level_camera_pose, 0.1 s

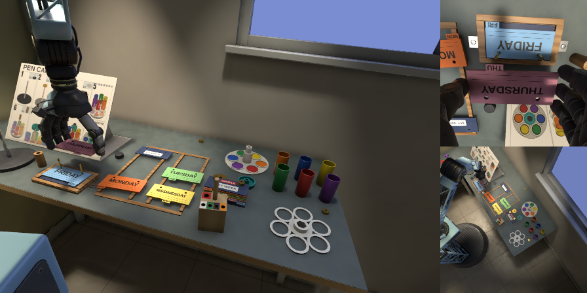R -410 368 618, -1 100 1, -97 -1 26, 126, tips 0 -77 176, 30 72 178, 0 72 178, -30 72 178. Camera 1268, 4 48 88, 100 -9 0
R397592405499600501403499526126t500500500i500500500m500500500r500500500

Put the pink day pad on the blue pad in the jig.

R395595404498600501403498526111t500508501i500496500m500496500r500496500
